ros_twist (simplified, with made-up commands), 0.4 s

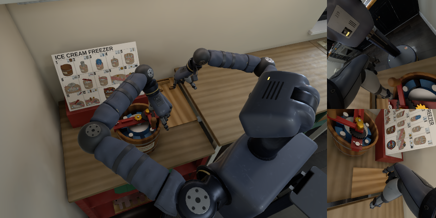R 526 -198 282, -13 -27 -95, 77 57 -27, 68, tips 15 -10 124, 15 102 125, 6 44 74, -10 40 66, -21 39 60. L 427 50 312, 7 -12 -99, 100 3 6, 69, tips 15 11 123, 15 -104 124, 6 -44 74, -9 -40 66, -21 -39 60. Base. Camera 24 408 1063, 45 -43 -78, -63 -78 6

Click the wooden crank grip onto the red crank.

right_twist: {linear: {x: 0.000, y: 0.000, z: 0.000}, angular: {x: 0.00, y: 0.00, z: 0.00}}
right_gripper: {position: 0.068}
right_thumb: {thumb_x: 0.000, thumb_y: 0.000, thumb_z: 0.000}
right_index: {index_x: 0.000, index_y: 0.000, index_z: 0.000}
right_middle: {middle_x: 0.000, middle_y: 0.000, middle_z: 0.000}
right_ring: {ring_x: 0.000, ring_y: 0.000, ring_z: 0.000}
right_little: {little_x: 0.000, little_y: 0.000, little_z: 0.000}
left_twist: {linear: {x: -0.009, y: 0.129, z: -0.001}, angular: {x: -0.34, y: 0.08, z: -0.60}}
left_gripper: {position: 0.069}
left_thumb: {thumb_x: 0.000, thumb_y: 0.000, thumb_z: 0.000}
left_index: {index_x: 0.000, index_y: 0.000, index_z: 0.000}
left_middle: {middle_x: 0.000, middle_y: 0.000, middle_z: 0.000}
left_ring: {ring_x: 0.000, ring_y: 0.000, ring_z: 0.000}
left_little: {little_x: 0.000, little_y: 0.000, little_z: 0.000}
cmd_vel: {linear: {x: 0.000, y: 0.000}, angular: {z: 0.000}}
